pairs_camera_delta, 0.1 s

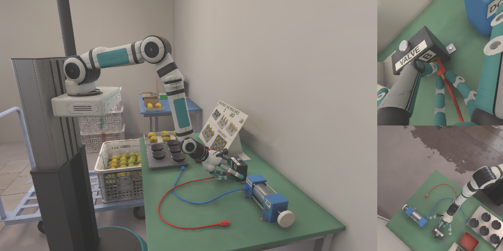R 186 217 1054, 76 54 36, -61 78 12, 18, tips 0 -14 146, 113 -36 130, 11 15 146, -11 15 146, -112 -36 130. Base. Camera 1401, 0 -95 -31

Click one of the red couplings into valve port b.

position x=+1 y=-2 z=+0 grip=+1 thumb thumb_x=+0 thumb_y=+0 thumb_z=+1 index index_x=+0 index_y=+0 index_z=-1 middle middle_x=+0 middle_y=+1 middle_z=+0 ring ring_x=+0 ring_y=+1 ring_z=+0 little little_x=-1 little_y=+0 little_z=-2 | base forward=+0 left=+0 turn_left=+0.0
